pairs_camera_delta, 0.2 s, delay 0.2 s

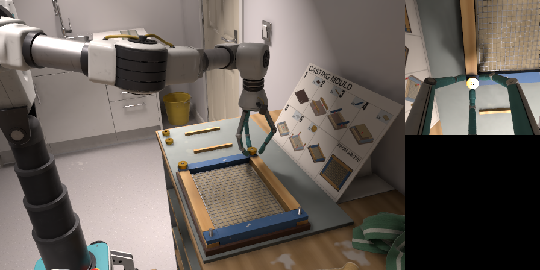R 156 45 1048, 5 88 47, -95 -10 29, 37, tips 0 -25 200, 22 12 200, -21 12 199. Base. Camera 1459, -6 -88 -47

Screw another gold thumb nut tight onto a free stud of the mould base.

position x=+0 y=+1 z=+0 rotation rx=-3.3 ry=-54.5 rz=-28.8 grip=-4 thumb thumb_x=+0 thumb_y=+4 thumb_z=+0 index index_x=-3 index_y=-1 index_z=+0 middle middle_x=+2 middle_y=-1 middle_z=+0 | base forward=+0 left=+0 turn_left=+0.0
